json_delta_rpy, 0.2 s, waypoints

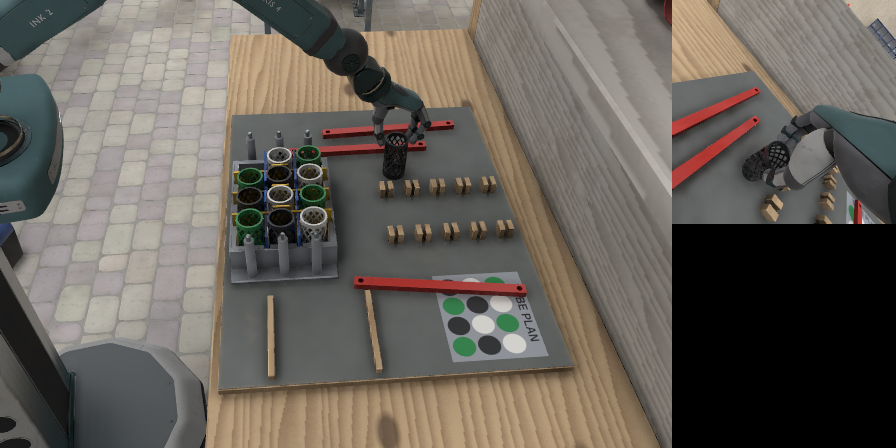R 746 25 103, 0 0 -100, 100 1 0, 44, tips 15 18 124, 24 76 126, 6 77 126. Base. Camera 372 -868 843, 19 67 -71, 97 -26 2

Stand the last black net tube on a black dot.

{"arm": {"position": {"x": -0.7, "y": -1.1, "z": 1.9}, "grip": 0.40, "thumb": {"thumb_x": 0.0, "thumb_y": 4.0, "thumb_z": -1.0}, "index": {"index_x": 0.0, "index_y": -4.0, "index_z": -1.0}, "middle": {"middle_x": 0.0, "middle_y": -5.0, "middle_z": -1.0}}}
